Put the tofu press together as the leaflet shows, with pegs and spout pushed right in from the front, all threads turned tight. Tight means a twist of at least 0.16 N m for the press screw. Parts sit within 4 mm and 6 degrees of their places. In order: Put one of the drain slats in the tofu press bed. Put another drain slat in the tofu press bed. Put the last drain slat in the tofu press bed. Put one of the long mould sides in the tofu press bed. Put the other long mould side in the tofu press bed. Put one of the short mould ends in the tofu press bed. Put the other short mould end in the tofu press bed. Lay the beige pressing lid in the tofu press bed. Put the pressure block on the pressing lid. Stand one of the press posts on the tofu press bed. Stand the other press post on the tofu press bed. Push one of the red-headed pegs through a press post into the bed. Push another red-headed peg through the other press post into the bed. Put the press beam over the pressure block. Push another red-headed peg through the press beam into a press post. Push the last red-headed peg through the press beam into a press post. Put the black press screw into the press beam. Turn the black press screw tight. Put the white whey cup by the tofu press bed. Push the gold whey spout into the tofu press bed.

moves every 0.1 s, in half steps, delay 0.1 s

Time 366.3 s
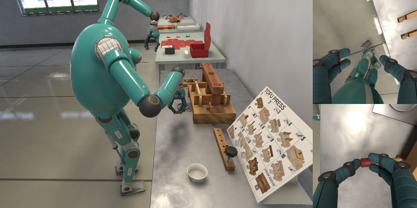C530 R522653485500600500596500527013t500485645i512514646m488515646e488601419 L484598631484599495586512450056t500537646i512464647m488464646e429504643

hold
hold
hold
R502480500 L494492499500504498500
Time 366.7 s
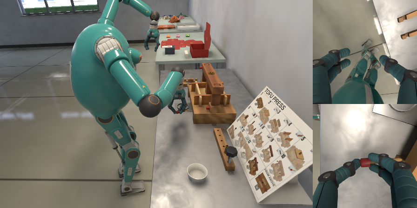C530 R522653485500600500596500527013t500485645i512514646m488515646e488601419 L484598631484599495586512450056t500537646i512464647m488464646e429504643

R506454499500502500500 L488484498501510494500e468508519
R510430500500504500500e534446491 L483476495500516488500e448518534
R512414500498506500500e545416487 L479468494500520486500e436520534
R512406500498506500500e544408489 L477464494502522486500e436522530
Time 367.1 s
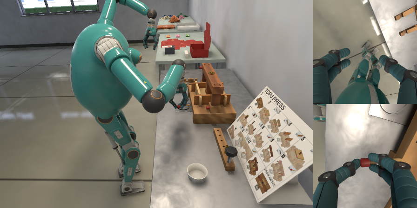C530 R524639485501600500597499524013t500485645i512514646m488515646e495591417 L481593630491600497581505441056t500537646i512464647m488464646e418507649

R514404498500506500500e536412492 L477466494504522487500e439526528
R517406497500506502500e531414497 L481476495504518490500e453528525
R521402497500508500500e526412500 L486480498501512492500e467522517
R525406498500512500500e520418503 L492490499501506496500e482510509
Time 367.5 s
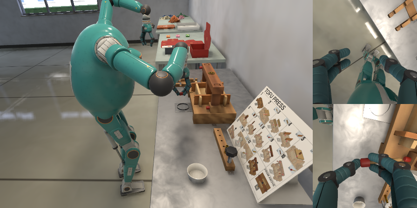C530 R528617485501600500598499519013t500485645i512514646m488515646e502571416 L477587629500600500572500431056t500537646i512464647m488464646e408512654

R527410498500514500500e517422507
R533422497500516500500e514440511
R535448496500520500500e511460510
R531488497500520498500e503476505
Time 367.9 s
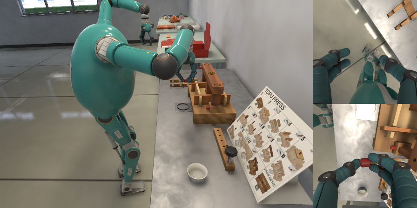C530 R535600484501600499600499506013t500485645i512514646m488515646e505558418 L476587629500600500571500430056t500537646i512464647m488464646e407513654

R523530498500518498500e500498500
R518556499502514498500
R518566499502510498500
R529550499500508498500
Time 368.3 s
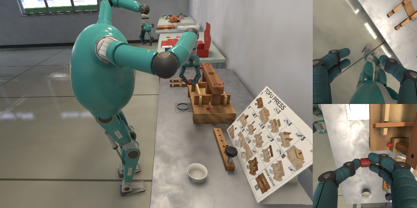C530 R540611484502600500600498495013t500485645i512514646m488515646e504560418 L476587629500600500571500430056t500537646i512464647m488464646e407513654

R535524498500504498500
R524508500
hold
R500500500
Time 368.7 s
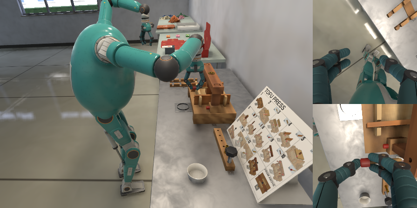C530 R545614484503600500600497493013t500485645i512514646m488515646e506563419 L476587629500600500571500430056t500537646i512464647m488464646e407513654

hold
hold
R504500499
R509502497498502502500
R511502498
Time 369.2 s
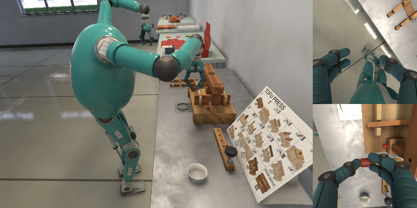C530 R545614483503600500600497493013t500485645i512514646m488515646e506563419 L476587629500600500571500430056t500537646i512464647m488464646e407513654

R511502498498502502500
R511500498
R512500498
R512500498
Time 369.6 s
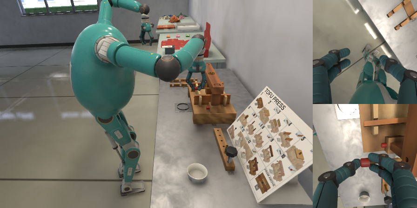C530 R547614483501600498600498492013t500485645i512514646m488515646e507563421 L476587629500600500571500430056t500537646i512464647m488464646e407513654

R512500500
R510498500
R508500499
R506500501
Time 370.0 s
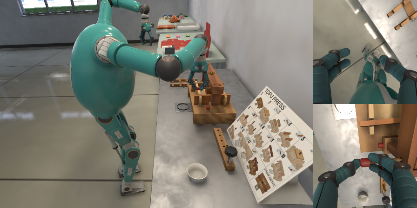C530 R550614483502600498600498492013t500485645i512514646m488515646e508563422 L476587629500600500571500430056t500537646i512464647m488464646e407513654

R504500501
R506500499
R510500500
R512500500
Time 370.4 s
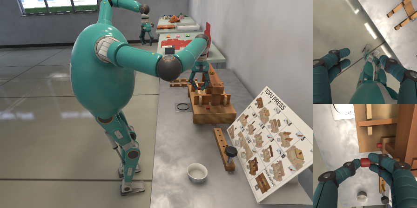C530 R551614483502600498600498492013t500485645i512514646m488515646e509564422 L476587629500600500571500430056t500537646i512464647m488464646e407513654

R510500500
R510500500
R512500500
R510500500
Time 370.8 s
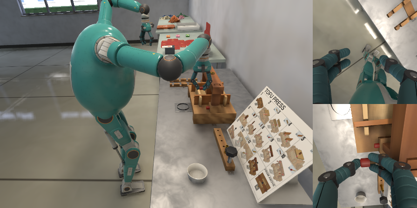C530 R554614482501600498600498492013t500485645i512514646m488515646e509564423 L476587629500600500571500430056t500537646i512464647m488464646e407513654

R506500499
hold
hold
Rt500507498i500496499m500495499
R496500501t500503499i500498499m500498499
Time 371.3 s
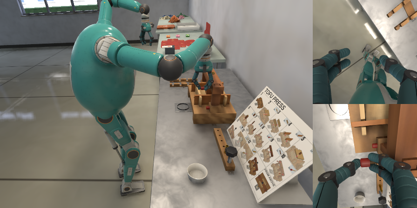C530 R555614482501600498600498492013t500485645i512514646m488515646e510564424 L476587629500600500571500430056t500537646i512464647m488464646e407513654

Rt500499500i500501500m500501500
Rt500498500i500502500m500502500
Rt500497500i500503500m500503500
Rt500497500
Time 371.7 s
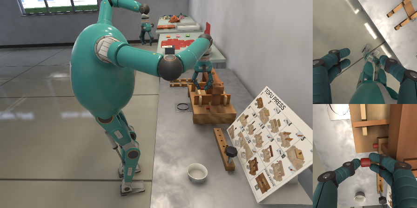C530 R554614482502600498600498492017t500483645i512516646m488517647e509564423 L476587629500600500571500430056t500537646i512464647m488464646e407513654

hold
Ri500501500m500501500
R500496500t500499500i500502500m500501500
R500476500t500499500
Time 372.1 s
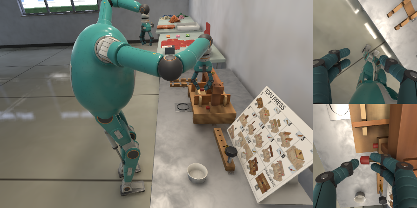C530 R554614482501600498600498492022t500480645i512519646m488519647e509564423 L476587629500600500571500430056t500537646i512464647m488464646e407513654

R498458500500502498500t500498500m500501500
R491456503501510494500
R487466504502522490500t500499500i500501500
R481484505503534482500
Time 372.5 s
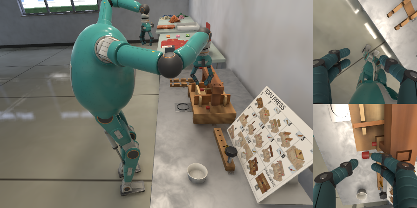C530 R553606483506600498598494483024t500478645i512520646m488520647e509560422 L476587629500600500571500430056t500537646i512464647m488464646e407513654

R475504506504544476500
R473514506506548475500
R473516506509548473500
R475520506512550474500
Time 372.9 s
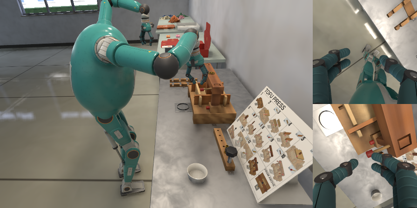C530 R548607484525597497584477451025t500478645i512521646m488520647e504560417 L476587629500600500571500430056t500537646i512464647m488464646e407513654

R479522505514548474500
R483524503517546472500
R483526503519546473500
R485526504520544475500
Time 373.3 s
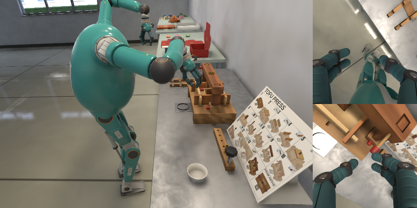C530 R544612485544590497555470422025t500478645i512521646m488520647e501564414 L476587629500600500571500430056t500537646i512464647m488464646e407513654

R489528504520542475500
R500532502513532482500
R508532501508520489500e501526506
R508520499
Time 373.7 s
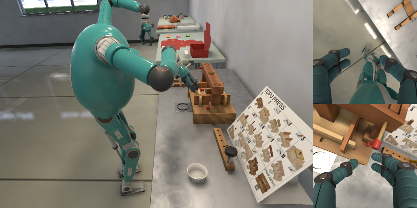C530 R544619486556583494530473409025t500478645i512521646m488520647e501571415 L476587629500600500571500430056t500537646i512464647m488464646e407513654

R502506500500502498500
hold
hold
hold
R504500499
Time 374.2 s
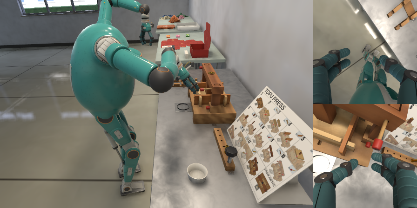C530 R544620486556582494529473408025t500478645i512521646m488520647e501572415 L476587629500600500571500430056t500537646i512464647m488464646e407512654

R511498498
R512498498
R512498500
R512498500
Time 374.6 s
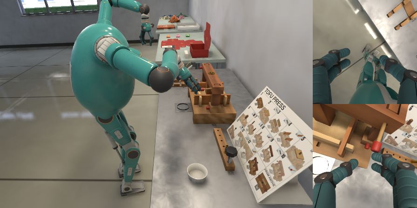C530 R547619485556583493529473408025t500478645i512520646m488520647e501571415 L476587629500600500571500430056t500537646i512464647m488464646e407512654

R510498500
R510498500
R512498500
R512498500
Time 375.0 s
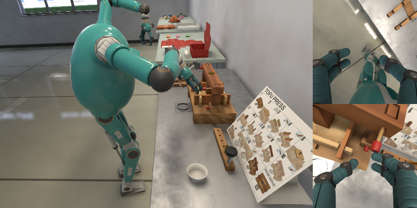C530 R549619485556583493529473408025t500478645i512520646m488520647e501571416 L476587629500600500571500430056t500537646i512464647m488464646e407512654

R512498500
R512500500
R510500500
R510500500
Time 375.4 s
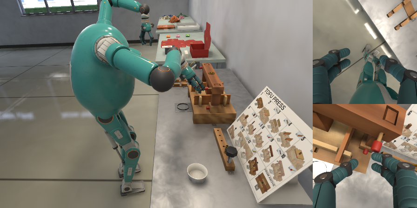C530 R552619485556583493529473408025t500478645i512520646m488520647e501571416 L476587629500600500571500430056t500537646i512464647m488464646e407512654

R510498500
R512498500
R512500500
R510500500
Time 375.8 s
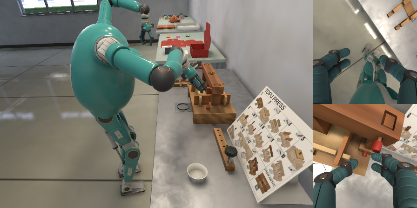C530 R554619485556583493529473408025t500478645i512520646m488520647e502571417 L476587629500600500571500430056t500537646i512464647m488464646e407512654

R510500500
R512500500
R510500500
hold
